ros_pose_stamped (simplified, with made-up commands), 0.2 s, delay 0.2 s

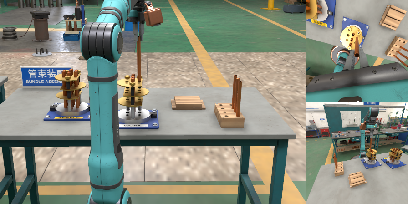R 509 -261 380, 0 0 -100, 19 -98 0, 15. Base. Camera -1176 277 680, 89 -32 -32, -34 -94 0
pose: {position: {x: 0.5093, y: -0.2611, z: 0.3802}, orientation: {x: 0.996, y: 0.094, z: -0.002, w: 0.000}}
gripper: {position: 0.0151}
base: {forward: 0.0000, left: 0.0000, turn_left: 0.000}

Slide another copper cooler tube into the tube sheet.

pose: {position: {x: 0.5098, y: -0.2605, z: 0.3712}, orientation: {x: 0.996, y: 0.094, z: -0.002, w: 0.000}}
gripper: {position: 0.0000}
base: {forward: 0.0002, left: -0.0001, turn_left: 0.000}
